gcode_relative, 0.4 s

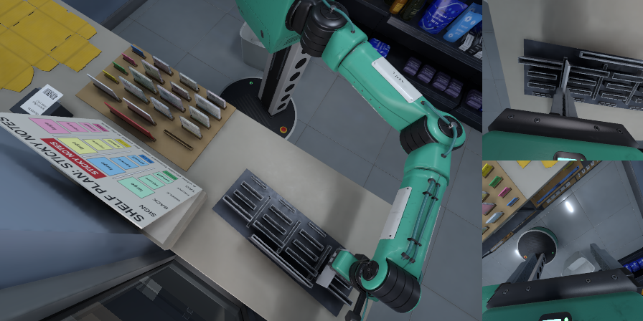R 378 -439 340, 0 0 -100, 0 -100 0, 110. L 366 824 138, 0 0 -100, 33 -95 0, 3. Base. Camera 591 595 795, -23 -24 -94, -86 51 8

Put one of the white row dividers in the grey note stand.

T2 G91 G1 X-2.3 Y-0.8 Z-7.9 A0.0 B0.0 C0.5 S0.0
